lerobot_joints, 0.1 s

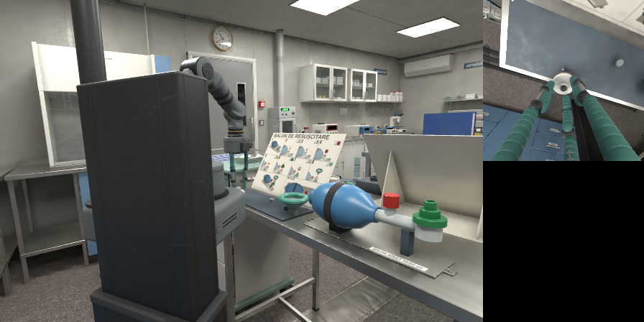R joints -75 84 31 99 -16 59 126, 475 91 948, 0 0 -100, 48 -88 0, 40. Torso joints 757. Base. Camera -453 -357 1199, 90 41 -15, 41 -91 -4
{"j1.pos": -74.7, "j2.pos": 83.9, "j3.pos": 30.7, "j4.pos": 98.7, "j5.pos": -15.8, "j6.pos": 59.5, "j7.pos": 126.4, "grip.pos": 31, "t1.pos": 757.1, "forward.pos": 0.0, "left.pos": 0.0, "turn_left.pos": 0.0}

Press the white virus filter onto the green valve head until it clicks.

{"j1.pos": -75.2, "j2.pos": 84.5, "j3.pos": 31.7, "j4.pos": 99.3, "j5.pos": -15.1, "j6.pos": 57.2, "j7.pos": 127.0, "grip.pos": 31, "t1.pos": 757.1, "forward.pos": 0.1, "left.pos": 0.1, "turn_left.pos": 0.0}
